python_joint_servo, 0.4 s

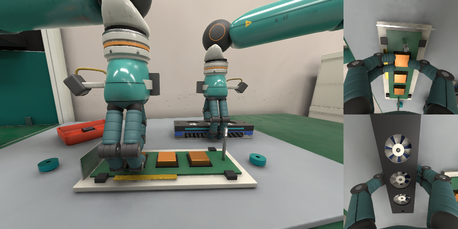R joints 112 57 -81 100 -86 83 67, 519 -122 28, 1 0 -100, -100 1 -1, 49, tips 0 -34 145, 12 32 147, -12 32 146. L joints 107 50 -72 125 -89 90 100, 370 52 30, -1 -1 -100, 100 2 -1, 23, tips 0 22 129, 12 -17 130, -12 -18 130. Torso joints 384. Base. Camera 189 -2 141, 98 -2 -20, -2 -100 0
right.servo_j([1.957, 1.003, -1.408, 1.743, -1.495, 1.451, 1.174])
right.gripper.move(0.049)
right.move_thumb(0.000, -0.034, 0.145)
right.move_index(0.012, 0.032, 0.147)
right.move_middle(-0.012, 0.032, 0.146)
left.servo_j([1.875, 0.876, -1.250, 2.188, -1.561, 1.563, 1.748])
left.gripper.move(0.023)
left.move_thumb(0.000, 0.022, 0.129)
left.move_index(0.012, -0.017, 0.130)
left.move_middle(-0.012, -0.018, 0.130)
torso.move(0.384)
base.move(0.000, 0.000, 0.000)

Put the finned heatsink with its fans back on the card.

right.servo_j([1.983, 1.014, -1.390, 1.745, -1.468, 1.482, 1.173])
right.gripper.move(0.034)
right.move_thumb(0.000, -0.018, 0.142)
right.move_index(0.012, 0.020, 0.145)
right.move_middle(-0.012, 0.020, 0.144)
left.gripper.move(0.022)
left.move_thumb(0.000, 0.023, 0.129)
left.move_index(0.012, -0.018, 0.130)
left.move_middle(-0.012, -0.019, 0.130)
